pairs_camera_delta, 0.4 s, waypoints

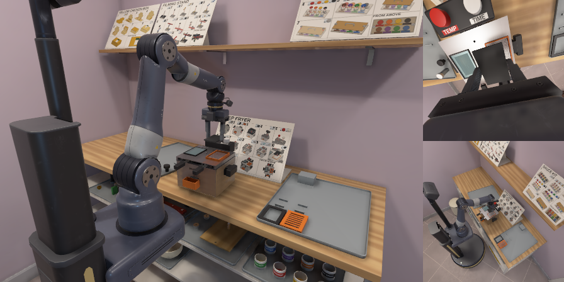R 15 -21 1093, -1 95 31, 85 17 -50, 59. Base. Camera 563, 0 -95 -31

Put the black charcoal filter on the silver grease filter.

position x=+13 y=+52 z=-1 rotation rx=-0.1 ry=-0.4 rz=-0.4 grip=-10 | base forward=+0 left=+0 turn_left=+0.0
